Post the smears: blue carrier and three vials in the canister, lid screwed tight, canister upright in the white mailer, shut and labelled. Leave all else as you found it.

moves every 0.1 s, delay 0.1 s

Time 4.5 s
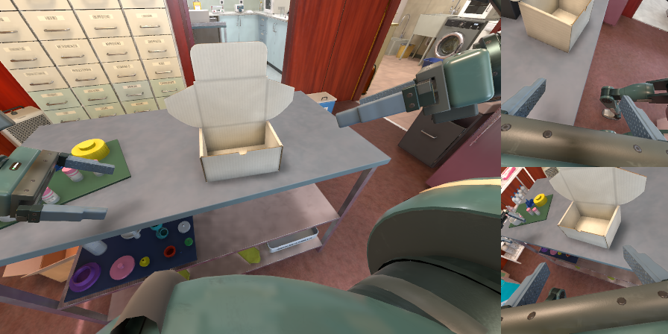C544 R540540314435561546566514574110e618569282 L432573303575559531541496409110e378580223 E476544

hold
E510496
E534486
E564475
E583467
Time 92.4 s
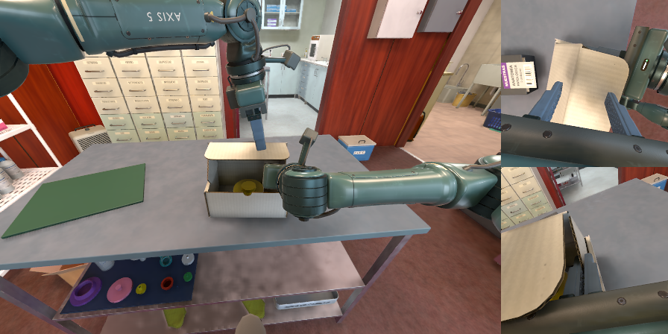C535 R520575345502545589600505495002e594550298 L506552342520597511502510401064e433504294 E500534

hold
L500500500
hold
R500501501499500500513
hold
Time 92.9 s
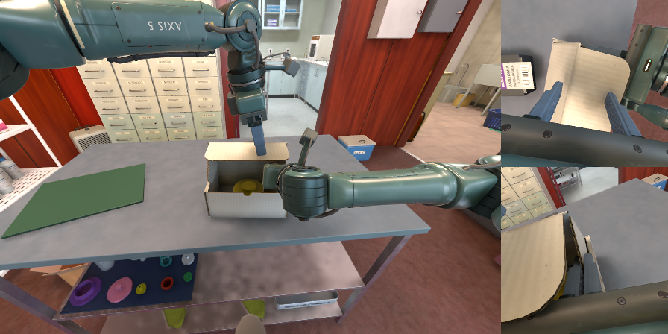C535 R520575345502545589600505495002e594550298 L506554342521597511502511401064e432505294 E500534

hold
R500500500
R500497494e499492501
R499492484e498483501
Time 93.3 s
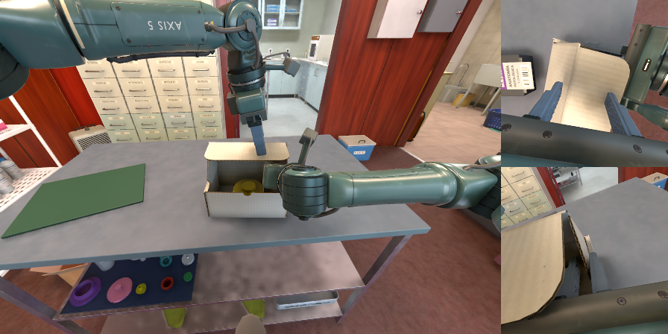C535 R520575345502545589600505495015e594550298 L506554342521597511502511401064e432505294 E500534

R502488479500498500500e504481497
R507488479499495499500 Le501499498
R518491485497489498500
R530492493495481498500
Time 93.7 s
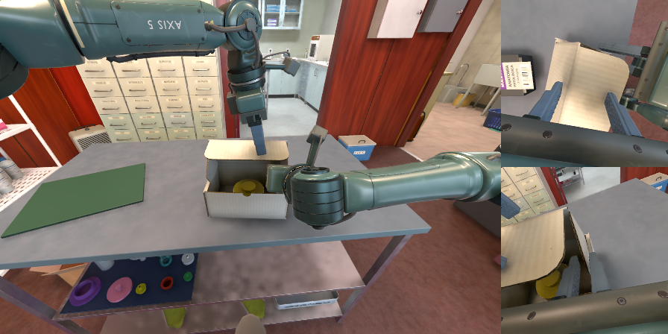C535 R521570337499546589600504498015e597543297 L506553342521597511502510401064e432504294 E500534

R540494497494475497500
R544494497495472497500
R540495497496472497500
R530496502497474498500
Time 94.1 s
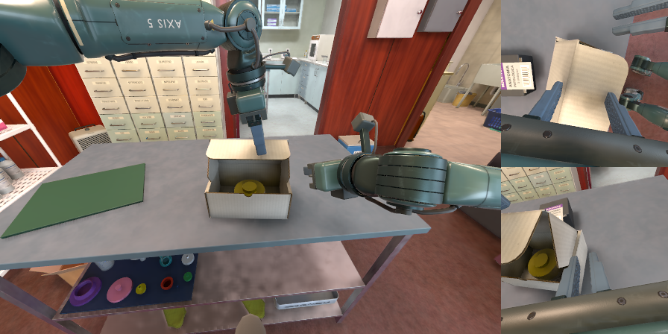C535 R536568335473553580595501532015e624543269 L506553342521597511502510401064e432504293 E500534

R521499507497475498497
R509506515498474498496
R497511522499472498497
R489515527500471498500
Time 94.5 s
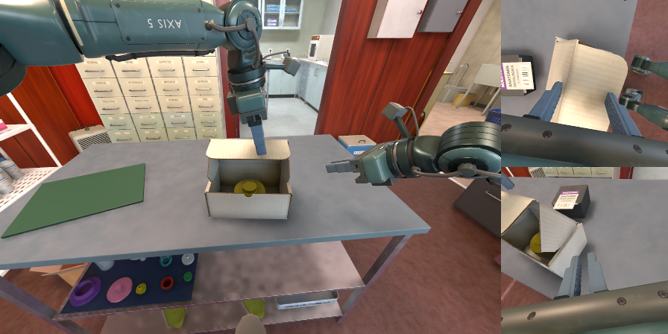C535 R546568338447558562576500565011e631545254 L506553342521597511502511401064e432504294 E500534

R487516529500470498497
R486517530500470498500
R486517529500470498497
R487516527500472498500
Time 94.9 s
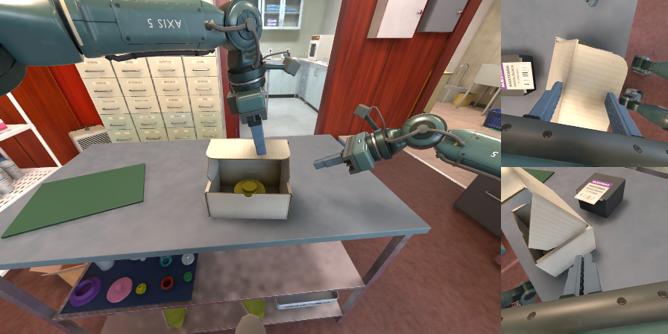C535 R540576352426561528536500593000e620549275 L506553342521597511502511401064e432504293 E500534

R489516526500474499500
R489520530501484503500
R487524537501494507500
R479526534501500508500
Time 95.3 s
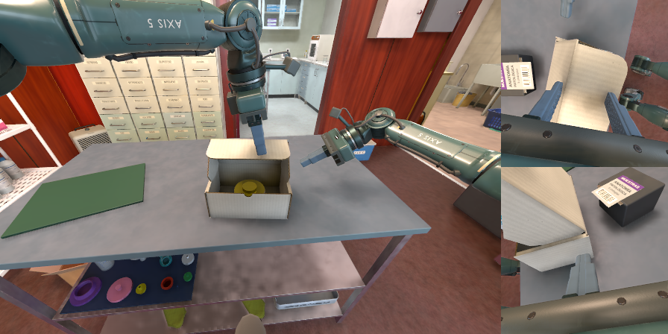C535 R535582362420559504506500600000e607554289 L506553342521597511502510401064e432504293 E500534

R468523524501501508500
R464518512501501506500
R464513503501501505500
R470507498
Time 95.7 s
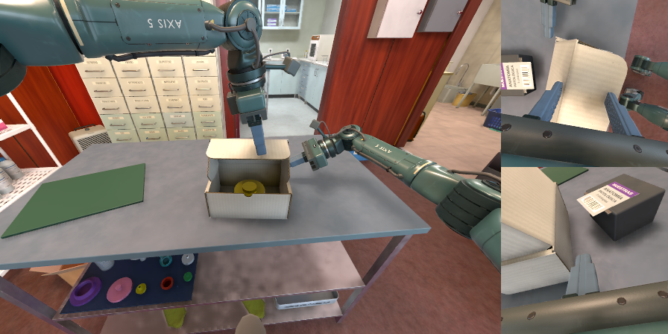C535 R522592372413549504504500600000e592562298 L506553342521597511502510401064e432504293 E500534

R476505496500501501500
R486503497
hold
hold
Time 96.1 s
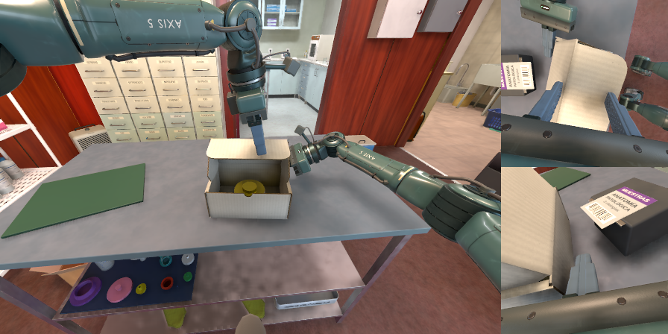C535 R512594371412547505505500600000e589564299 L506553342521597511502510401064e432504293 E500534

hold
hold
R498500498 L501509499500502500500
R496500495 L501518499500503500500
R496500493e507497497 L501523500500503500500
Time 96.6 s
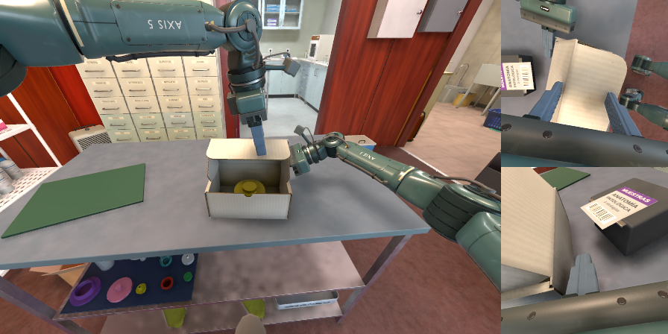C535 R511594371412547505506500600000e589564299 L506555342521597511501511401064e432504294 E500534

R496500493 L501524501500503500500
L501524503
L500523506
L500521510
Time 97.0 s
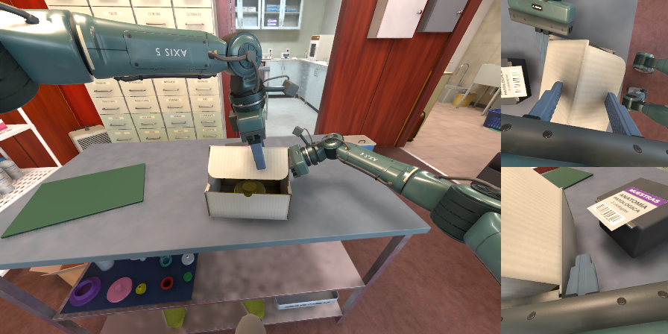C535 R510594368412547505505500600000e591564298 L506564342521597510497511401064e431508296 E500534

L500517513
L501511510
L501504504
hold
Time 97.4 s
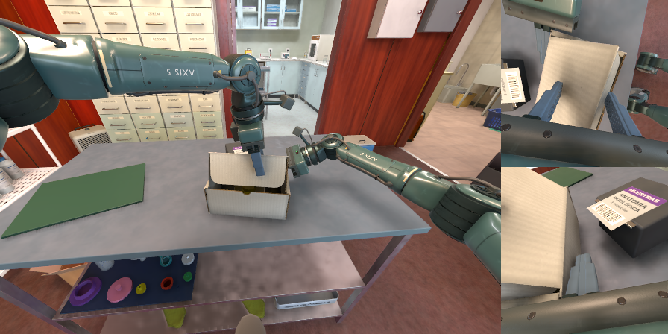C535 R510594368412547505505500600000e591564298 L506570346521597509497510401064e433512298 E500534

hold
L500504501501504500500
L499509501503507499500
L499512498510505499500
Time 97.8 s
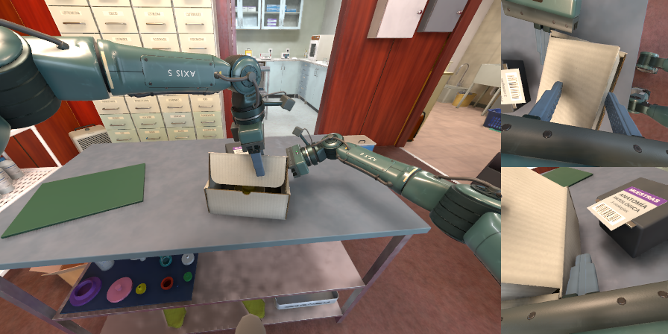C535 R510594368412547505505500600000e591564298 L506571346521597509495510401064e433513299 E500534

L499514495516502499500
L499512491514501498500e488486490
L498510491507501498500
L497510492496500500500
